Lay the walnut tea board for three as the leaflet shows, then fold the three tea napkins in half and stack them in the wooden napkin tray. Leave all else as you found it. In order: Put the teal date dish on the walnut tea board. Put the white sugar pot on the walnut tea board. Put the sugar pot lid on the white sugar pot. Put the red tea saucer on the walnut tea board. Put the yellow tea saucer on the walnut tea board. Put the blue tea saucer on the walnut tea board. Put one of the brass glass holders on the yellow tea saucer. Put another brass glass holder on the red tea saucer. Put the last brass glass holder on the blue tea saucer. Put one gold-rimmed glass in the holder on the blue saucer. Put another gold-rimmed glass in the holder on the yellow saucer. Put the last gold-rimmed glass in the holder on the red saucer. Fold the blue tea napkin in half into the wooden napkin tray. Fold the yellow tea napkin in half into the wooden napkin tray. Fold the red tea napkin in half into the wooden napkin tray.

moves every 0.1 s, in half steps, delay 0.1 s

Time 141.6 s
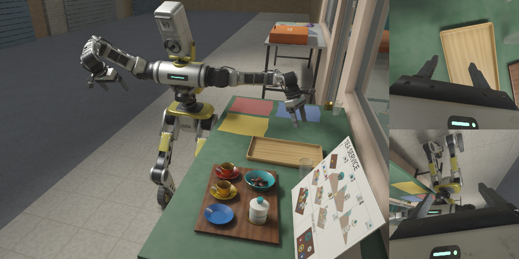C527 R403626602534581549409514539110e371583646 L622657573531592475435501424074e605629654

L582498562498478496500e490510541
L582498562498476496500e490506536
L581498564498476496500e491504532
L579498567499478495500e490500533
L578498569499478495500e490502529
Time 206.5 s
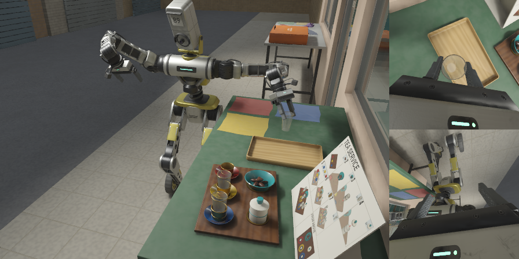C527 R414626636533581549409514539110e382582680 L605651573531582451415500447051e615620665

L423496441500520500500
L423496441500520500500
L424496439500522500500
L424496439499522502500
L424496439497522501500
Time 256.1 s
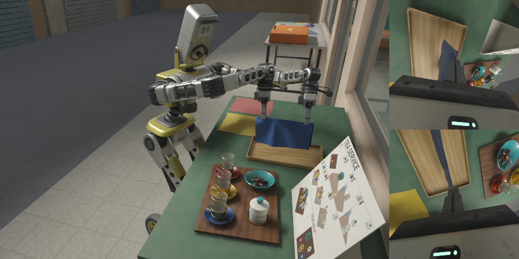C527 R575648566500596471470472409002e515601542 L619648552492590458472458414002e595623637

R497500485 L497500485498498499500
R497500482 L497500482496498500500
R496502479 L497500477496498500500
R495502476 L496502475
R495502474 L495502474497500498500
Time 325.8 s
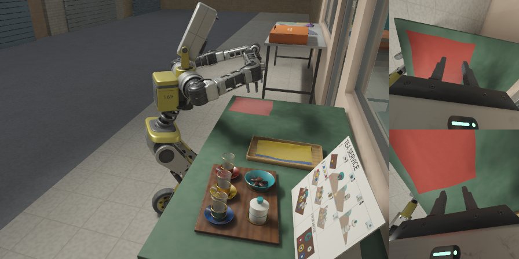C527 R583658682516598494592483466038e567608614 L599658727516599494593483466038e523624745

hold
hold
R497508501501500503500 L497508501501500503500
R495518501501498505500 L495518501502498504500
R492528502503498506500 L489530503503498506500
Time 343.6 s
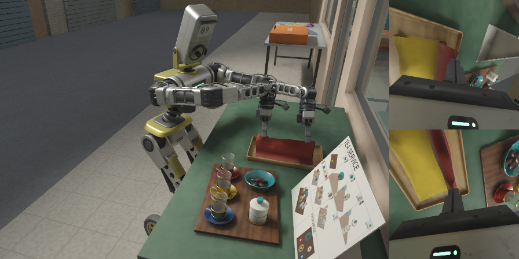C527 R575665556497596474470474408002e514609535 L620665541498585447473449418002e587629633

R505518519 L506516517507500500500
R505516519 L505516519508502498500
R505516519 L507516520508502498500
R507516520499500502500 L508516518507500500500
R507516520501500503500 L508516518507500500500
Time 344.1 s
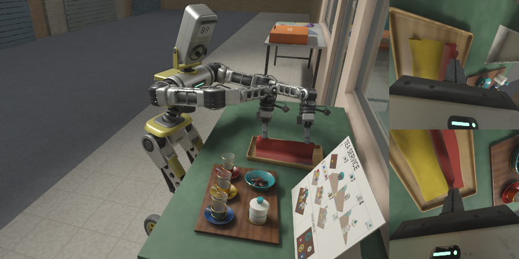C527 R577670561496596474470474408002e517612538 L621670546498589454472455415002e588630634

R505516519 L507516520507502500500
R505516519 L507516520507502500500
R507516520 L507516520
R507516520 L507516520505500499500
R507516520 L508516518507500500500
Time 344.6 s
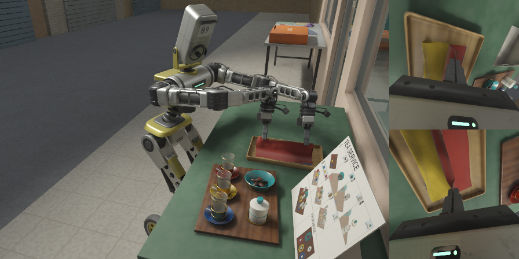C527 R578674566495597474470474408002e520615542 L623674552498591459472460413002e589631636

R507514520502500501500 L508514518507502500500
R507514520 L507514520506502501500
R506514522 L507514520504500500500
R505514519502502501500 L507514520505500499500
R507514520 L507514520505500499500
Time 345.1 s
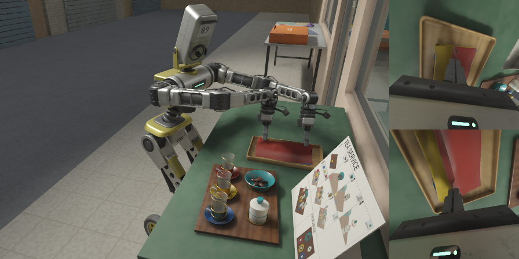C527 R580678572494597475470475408002e523618547 L625678557498593464471465411002e590633638

R505514519 L508514518504500500500
R504512516 L506512517504502500500
R505508512 L505510512504502500500
R503506511 L502506508
L501504505
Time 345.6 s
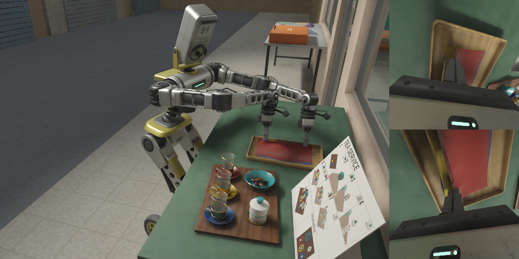C527 R582681576494597476470475408002e525620551 L627681561497595468470469410002e590634640

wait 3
R500500500
hold
hold
R501502503503500499500 L502500501
R500504504 L501502503500498500500
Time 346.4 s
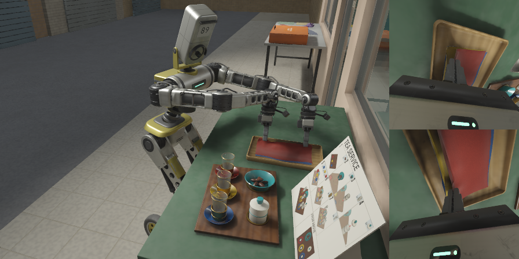C527 R582682577494597476470475408002e525620551 L627682562497595468470469410002e591634641

R500504504 L502504504
R501504505 L502504504
R501504505 L502502504
R500502504 L501502505
R500502504 L501504505
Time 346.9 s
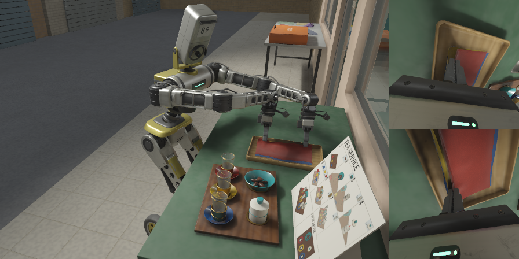C527 R582683578494597477470476408002e525621552 L627682563497595468471469410002e591634642

R500504504 L502504504
R501502503
hold
hold
R499500502500500500514 L500500500502500501514
hold
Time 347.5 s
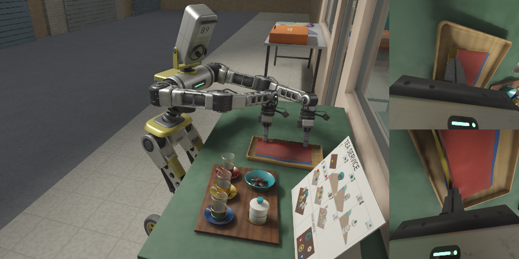C527 R582683578494597477470476408002e525621552 L627683564497595468471469410002e591635643

hold
hold
R501500498500500500504 L500500500501502498504
R502498501 L502498501
R501494503 L502494504503502499500
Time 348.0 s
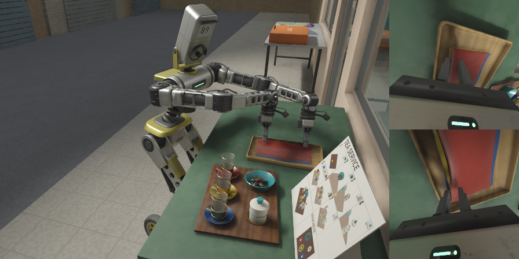C527 R582683579494597477470476408020e525621552 L627683564497595469471470409020e591634642

R501490505 L501492505503500499500
R501488505 L500490504
R501486503e501486503 L501486503
R501482503 L502482501
R499480502503500499500 L502480501503500499500
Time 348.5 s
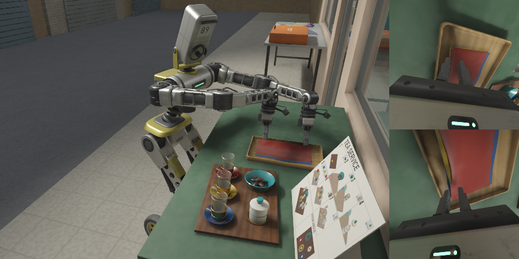C527 R583680580494597477470476408020e526620553 L628680565498596471470471409020e591633642

R500480500 L499480502
R500482496 L498480499503500499500
R501486498 L501486498
R500492500 L501494498
hold
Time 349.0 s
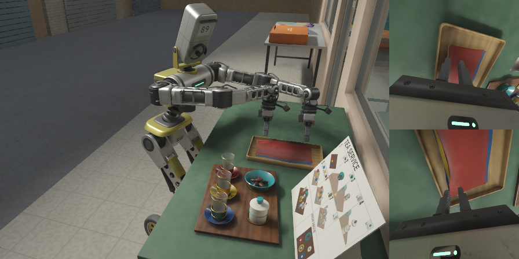C527 R583675579495597478470477407020e525617552 L628675565498596472470473408020e591630641

hold
hold
hold
R496488500500498500500 L498488503500498500500
R489476498500494500500 L493474508500494500500
R483462497500490500500 L488460512500492500500
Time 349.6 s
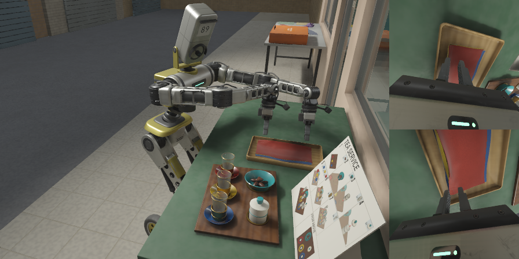C527 R582673580495597478471477407020e525616552 L628673565498596472471473408020e591629641

R477450496500488500540 L487452518500488500540
R468444495500484500540 L481444524499482502540
R462442494498478499540e476460470 L475442530499478502540
R457448493497476501537e473462470 L471448534499476502531
R456456492497474501500e471472467 L469458537499476502500
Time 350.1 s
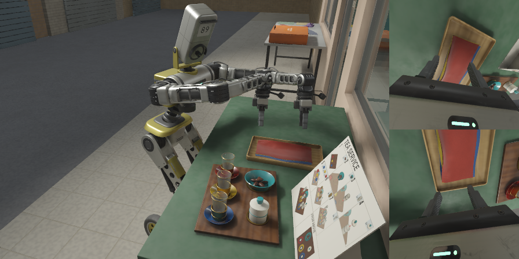C527 R574659578500597477486477404077e520608545 L622659572502596472486472405083e595625651

R457462491500472500500e471474467 L469462537499474502500
R457466491498472499500 L466466538499472502500
R458470492497474501500e468472472 L465470540499474502500
R459474490497474501500e466466475 L464474541499474502500
R462478489497474501500e464472474 L462478540499472502500
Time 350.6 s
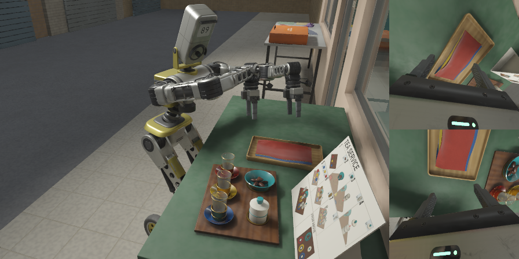C527 R562650576506597475511475404090e512601536 L613650582509595472511471405090e597623663

R462482489500472500500e467484473 L460482539499472502500
R464484490500472500500 L460486539499474502500
R466488491498474499500 L458488540499474502500
R468492491498476499500 L460492537499476502500
R473494491498478499500 L465494532499478502500
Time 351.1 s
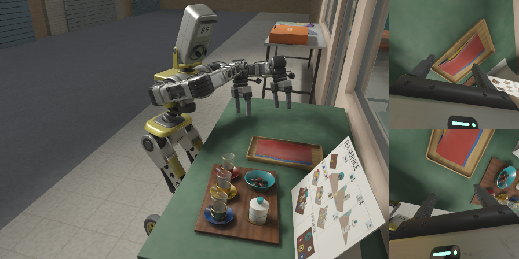C527 R552645573514596477535473410090e503596529 L602645593516595473535469411090e597621674

R481498493499484502500 L471498525499484502500
R489500496499488502500 L480500518500488500500
R494500499500494500500 L489500510
L496500502
hold
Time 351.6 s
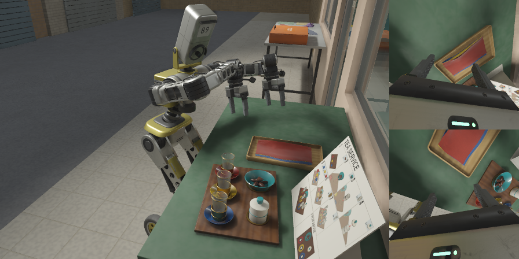C527 R548645572516596478546473415090e498597525 L596645599519595474545469416090e596621678

hold
hold
hold
hold
hold
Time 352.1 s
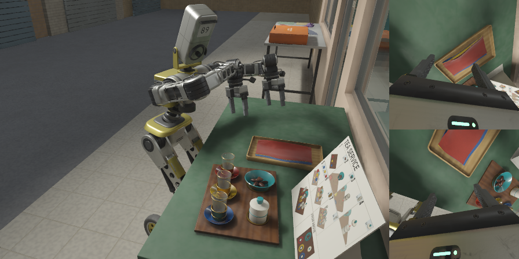C527 R548645572516596478546473415090e498597525 L596645599518595475545469416090e596621678

hold
hold
hold
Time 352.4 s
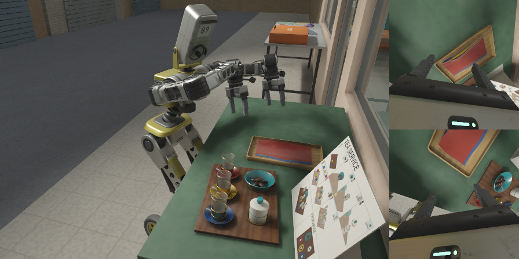C527 R548645572516596478545473415090e498597525 L596645598518595475545469416090e596621678

hold
hold
hold
hold
hold
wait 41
done
